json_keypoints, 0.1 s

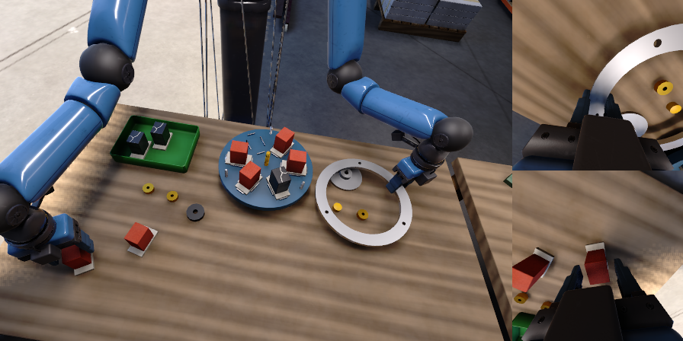R 653 -387 59, 0 0 -100, 36 -93 0, 60. L 478 436 47, 0 0 -100, 33 -94 0, 29. Base. Camera 838 -37 673, -54 9 -83, 4 100 8
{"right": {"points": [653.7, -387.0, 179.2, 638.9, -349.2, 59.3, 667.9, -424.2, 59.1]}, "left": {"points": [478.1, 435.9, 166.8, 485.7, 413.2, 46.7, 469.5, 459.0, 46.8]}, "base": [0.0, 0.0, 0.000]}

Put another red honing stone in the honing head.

{"right": {"points": [653.7, -386.9, 174.1, 639.3, -349.2, 54.1, 668.2, -424.1, 54.0]}, "left": {"points": [477.1, 437.7, 168.5, 483.8, 417.8, 48.9, 471.2, 453.4, 48.2]}, "base": [-0.1, -0.1, 0.000]}
